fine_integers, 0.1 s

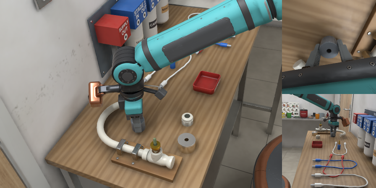R 583 397 23, 0 0 -100, -60 80 0, 42. Camera 104 885 755, 50 -55 -67, -80 -59 -11
58348,39650,2274,9981,-29786,-10,4205

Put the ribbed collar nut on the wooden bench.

58334,39631,2123,10008,-29782,-36,5705
